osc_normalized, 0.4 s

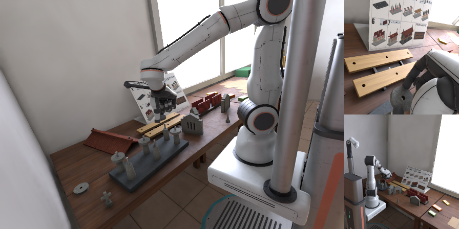R 461 131 934, 9 3 -100, 50 -87 2, 25, tips 24 35 154, 24 98 156, 9 64 89, -14 61 79, -31 60 72. Base. Camera -101 631 1255, 64 -67 -38, -75 -65 -13

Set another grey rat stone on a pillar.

[-0.101, -0.009, -0.053, 0.000, 0.000, 0.000, 0.86, 0.000, 0.000, 0.000, 0.000, 0.000, 0.000, 0.000, 0.000, 0.000, 0.000, 0.000, 0.000, 0.000, 0.000, 0.000, 0.000, 0.000, 0.000]
